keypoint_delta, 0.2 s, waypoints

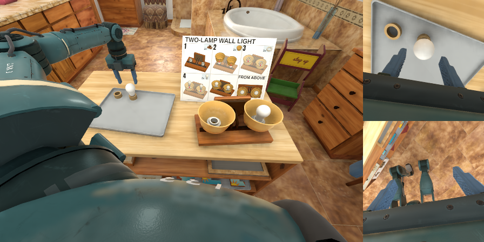R 333 226 58, 0 100 0, 79 0 -61, 110. L -258 398 602, 1 100 0, 100 -1 -5, 65. Base. Head 38 49. Camera 509, 0 75 66, 100 0 0

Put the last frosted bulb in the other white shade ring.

R500500500 L501506500499499501499499502 B500500500
